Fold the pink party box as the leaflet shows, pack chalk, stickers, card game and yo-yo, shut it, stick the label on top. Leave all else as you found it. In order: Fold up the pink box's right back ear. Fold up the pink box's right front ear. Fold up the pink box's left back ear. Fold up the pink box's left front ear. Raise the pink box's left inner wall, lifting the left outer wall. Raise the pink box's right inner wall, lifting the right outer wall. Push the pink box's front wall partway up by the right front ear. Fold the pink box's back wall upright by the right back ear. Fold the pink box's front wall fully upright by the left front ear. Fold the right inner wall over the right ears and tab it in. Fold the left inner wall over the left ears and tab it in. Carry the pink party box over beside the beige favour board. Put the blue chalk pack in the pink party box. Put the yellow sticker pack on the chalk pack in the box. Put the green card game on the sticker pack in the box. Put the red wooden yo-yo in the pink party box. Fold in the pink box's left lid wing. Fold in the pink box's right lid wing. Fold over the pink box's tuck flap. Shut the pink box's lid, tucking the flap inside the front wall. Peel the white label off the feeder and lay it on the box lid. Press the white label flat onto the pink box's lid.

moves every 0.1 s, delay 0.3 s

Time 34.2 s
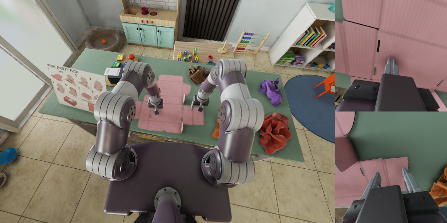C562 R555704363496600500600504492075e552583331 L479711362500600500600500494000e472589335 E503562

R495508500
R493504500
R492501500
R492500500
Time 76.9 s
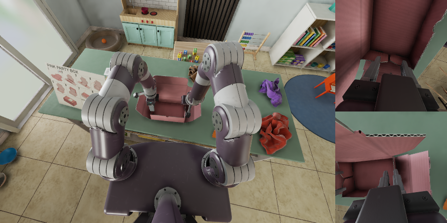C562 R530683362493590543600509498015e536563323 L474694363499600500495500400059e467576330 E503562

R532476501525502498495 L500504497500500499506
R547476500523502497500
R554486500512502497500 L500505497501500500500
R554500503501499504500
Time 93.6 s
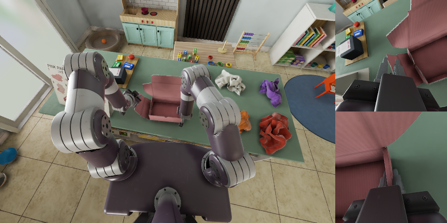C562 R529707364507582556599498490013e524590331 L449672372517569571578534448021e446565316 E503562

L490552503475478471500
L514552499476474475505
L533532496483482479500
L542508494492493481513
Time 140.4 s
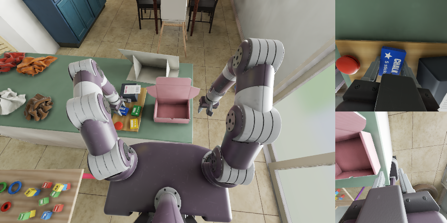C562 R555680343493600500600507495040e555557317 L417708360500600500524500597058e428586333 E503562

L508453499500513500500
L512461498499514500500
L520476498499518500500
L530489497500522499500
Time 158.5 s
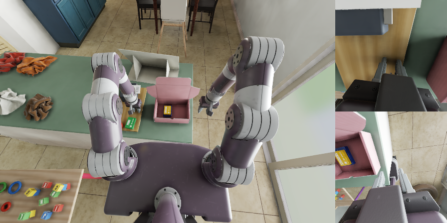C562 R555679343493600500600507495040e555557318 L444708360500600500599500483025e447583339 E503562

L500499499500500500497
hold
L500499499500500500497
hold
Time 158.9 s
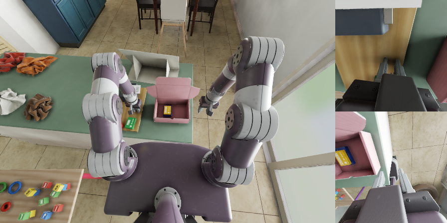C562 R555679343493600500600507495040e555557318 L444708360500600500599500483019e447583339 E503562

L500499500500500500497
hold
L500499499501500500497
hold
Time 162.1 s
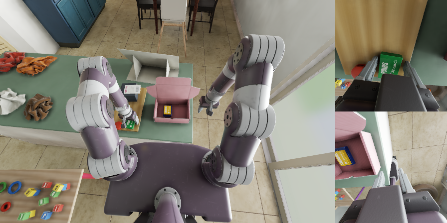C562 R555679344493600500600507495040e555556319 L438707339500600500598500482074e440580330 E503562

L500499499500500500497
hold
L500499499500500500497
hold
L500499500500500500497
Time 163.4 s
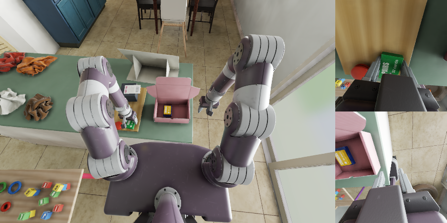C562 R555679344493600500600507495040e555556319 L438707339500600500598500482056e440580330 E503562

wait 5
L500488500
Re500500501 L501474500e504478486
L502461499e507468477
L504453499500499500500
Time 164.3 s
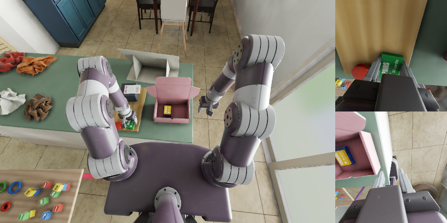C562 R555679344493600500600507495040e555556319 L438707339500600500598500482054e440580330 E503562

L506453500
L509461503499498500500
L517476507499497500500
L527489512500497500500
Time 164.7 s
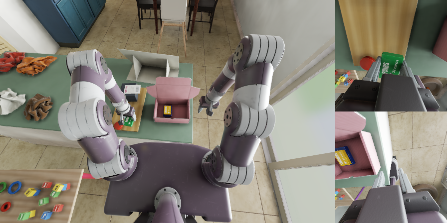C562 R555679343493600500600507495040e555556319 L438692339500600501598500482054e442567322 E503562

L541495519500497500500
L554497524500496499500
L563498527500496499500
L567498528500495499500
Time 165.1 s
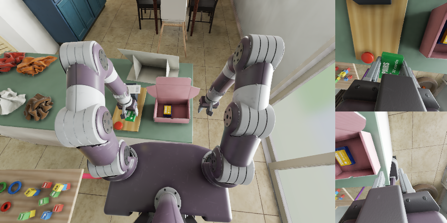C562 R555679344493600500600507495040e555556320 L446681343499600501599501486054e449558317 E503562

L567498525500495499500
L563500521500496499500
L557510516
L549523512
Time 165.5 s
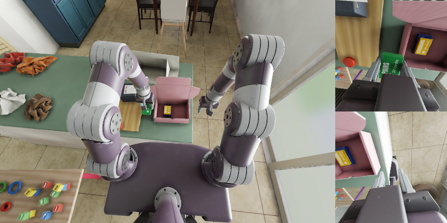C562 R554679344493600500600507495040e555556319 L470680354499600500600501492054e465562321 E503562

L531536507
L513543503
L503535501
L499521499
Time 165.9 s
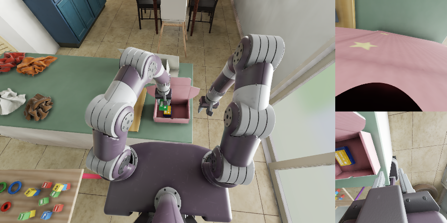C562 R554679344493600500600507495040e555556319 L495685362499600499600501496054e479571325 E503562

L499511499
L499506499
L499503499
hold
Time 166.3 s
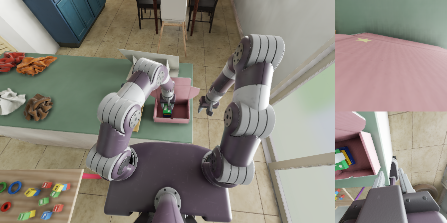C562 R554679343493600500600507495040e555556319 L498699362500600499600500496054e483583329 E503562

hold
L500497499501500500513
L500485499
L499472499500500500500
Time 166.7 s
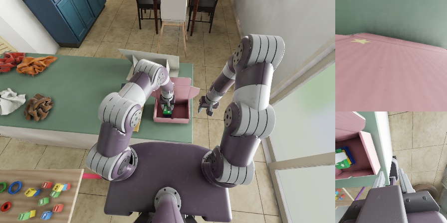C562 R554679343493600500600507495040e555556319 L498701363500600500600500496054e483584329 E503562

L497464497
L493464494
L483476489
L469489485
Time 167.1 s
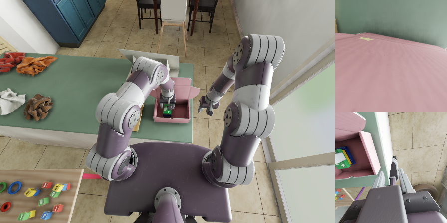C562 R554679343493600500600507495040e555556319 L498695363500600501600500496067e482579327 E503562

L451496480
L435497475
L422497470
L414498467499500501504
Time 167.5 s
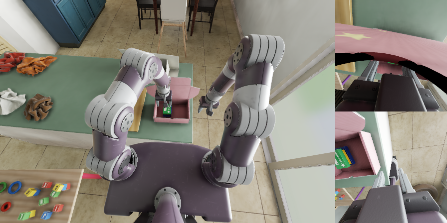C562 R554679344493600500600507495040e555556319 L491685359500600501600500496067e477569323 E503562

L411499467499501501500
L413499468
L421499471
L431499474500500501507
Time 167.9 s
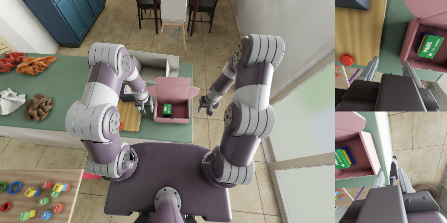C562 R554679344493600500600507495040e555556319 L460684347501600500600499496071e458562320 E503562

L449499480
L466499486
L483499493499500502500
L494499498
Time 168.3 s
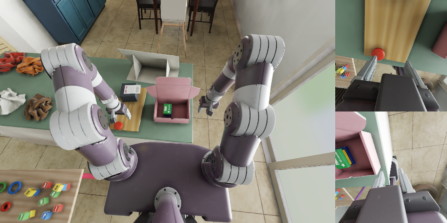C562 R555679344493600500600507495040e555556319 L427684335501600501600499495078e434560314 E503562

L499499499
hold
hold
L500518500
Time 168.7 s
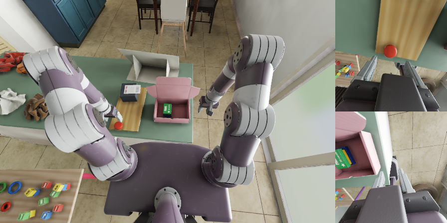C562 R555679344493600500600507495040e555556320 L418684332500600500600500495078e429560312 E503562

L499536500500500500497
L499540499
L499533499
L500527499
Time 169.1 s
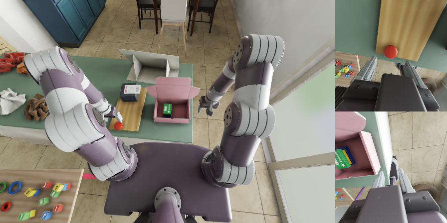C562 R555679344493600500600507495040e555556320 L417686332500600500600500495078e428562314 E503562

L501523499
L501517498
Re501501501 L500511499e500512500
L500506499e502507498
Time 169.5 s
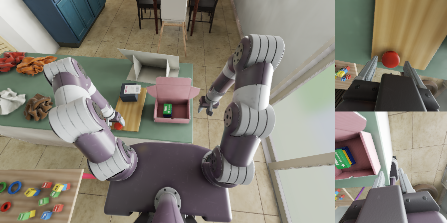C562 R555679344493600500600507495040e556556319 L417702332500600499600500495075e424575320 E503562

L501501499
hold
hold
L500499499500500500497
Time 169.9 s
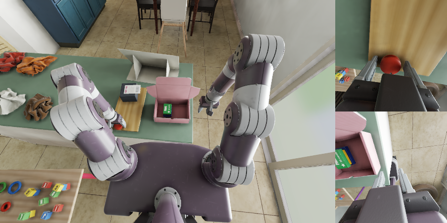C562 R555679344493600500600507495040e555556319 L417707332500600500600500495075e423581321 E503562

L500499499500500500496
hold
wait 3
L500499500500500500497
hold
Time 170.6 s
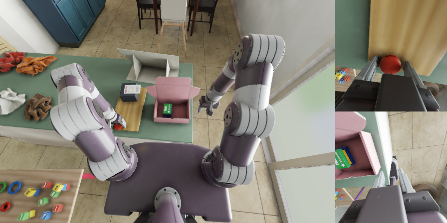C562 R555679344493600500600507495040e555556319 L417707332500600500600500495075e423581321 E503562

L501499499501500500497
hold
L500499499500500500497
hold
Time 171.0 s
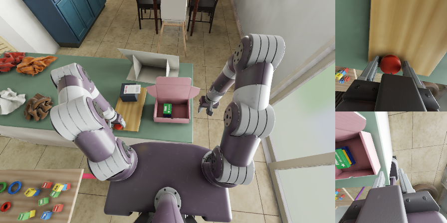C562 R555679344493600500600507495040e555556319 L417707332500600500600500495068e423581321 E503562

L500500499500500500497
hold
L501499499500500500497
hold
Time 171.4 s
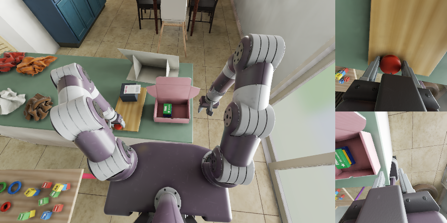C562 R555679344493600500600507495040e555556319 L417707332500600500600500495062e423581321 E503562

L500499499500500500497
L500499499
hold
hold
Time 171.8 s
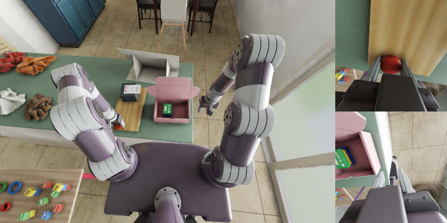C562 R555679344493600500600507495040e555556319 L417707332500600500600500495056e423581321 E503562

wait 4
L500487499
L501474499
L503461500
L507453500
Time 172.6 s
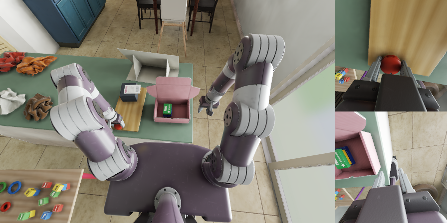C562 R555679344493600500600507495040e555556319 L417707332500600500600500495055e423581321 E503562

L511453502
L515461503
L523476506
L533490509
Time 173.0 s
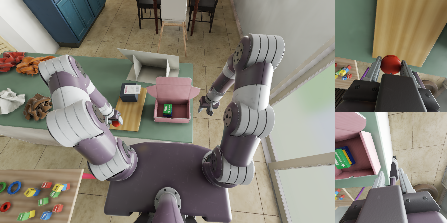C562 R555679344493600500600507495040e555556319 L418692332500600500600500495055e427567315 E503562

L546496513
L558497516
L570497518
L578498520
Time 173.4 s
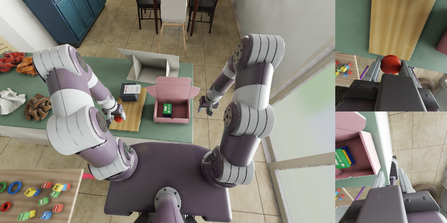C562 R555679344493600500600507495040e555556320 L428681335500600500600500495055e437558312 E503562

L583498521
L585498522501499499500
L586498522
L584499521
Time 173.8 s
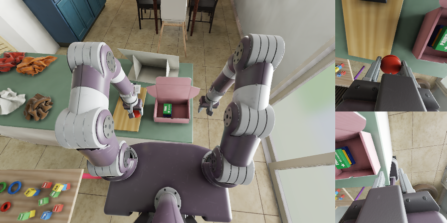C562 R555679344493600500600507495040e555556319 L456680343499600500600501495055e456558316 E503562

L578499518
L569501516
L560511514
L551523511
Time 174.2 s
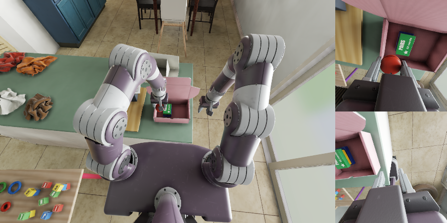C562 R554679344493600500600507495040e555556319 L491680352498600500600502496055e477563318 E503562

L532535507
L513543503
L503544501
L500540500
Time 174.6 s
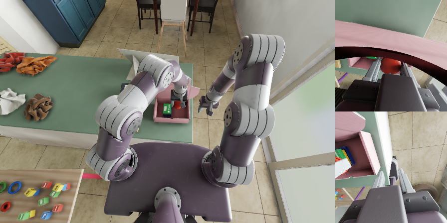C562 R554679344493600500600507495040e555556319 L517685359499600500600501496055e492575321 E503562

L500529500
L500518500
L500511499
L499506499
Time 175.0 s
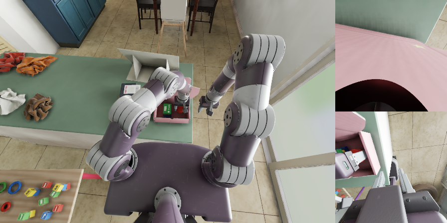C562 R554679343493600500600507495040e555556319 L520703360499600500600501496055e496590324 E503562

L499503499
hold
hold
L499496499500500500514
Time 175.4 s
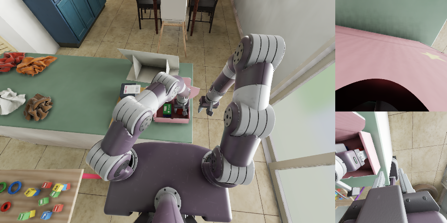C562 R554679343493600500600507495040e555556319 L521709360500600500600500496055e497595325 E503562

L499485499
L499472499
L499465498
L498463497
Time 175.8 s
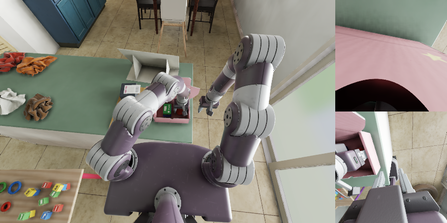C562 R554679343493600500600507495040e555556319 L521709360500600500600500496069e497595325 E503562

L496462496
L496463496
L497477497
L498492498
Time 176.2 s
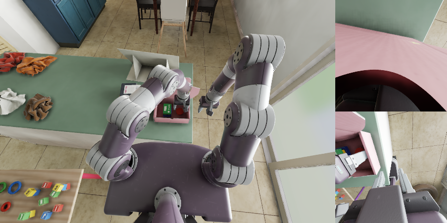C562 R554679343493600500600507495040e555556319 L520695359500600501600500496069e495584323 E503562

hold
hold
hold
hold
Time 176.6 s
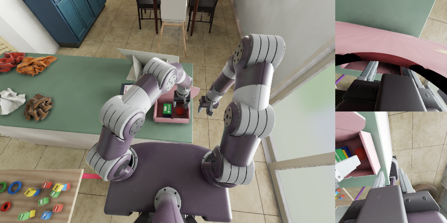C562 R554679344493600500600507495040e555556319 L520686359500600500600500496069e493576320 E503562

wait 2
R473503503496500498500 L473495497512500493500
R449507506492499496497 L450491494522500487481
R455507504493499496500 L450490491521500488500
R475507501496499498500e488507506 L464492492515500494500e471492476
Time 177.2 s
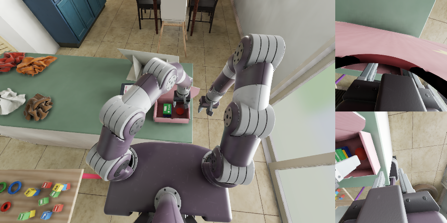C562 R554679344493600500600507495040e555556319 L519686358500600500600500496069e493576320 E503562

R489508501498500499500 L476495494511499497500
R492509500498500499500 L478495495510499497500
R491509501498500500500 L476495493510500498466
R493512501499500500500 L474497494509500499500
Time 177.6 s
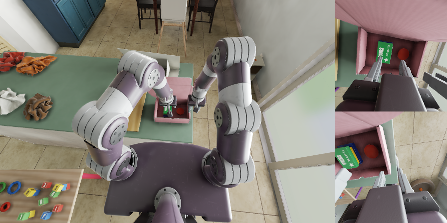C562 R540682346498600491600501496037e543561324 L503682356515595528599486494050e480565312 E503562

R497516499 L473498496508499500500e483506480
R500519499500500500500 L472498497508499501500e490497494
R501520500e500509507 L470498499508498502500e491494499
R501518499e499516506 L471498502506499501485e490494505
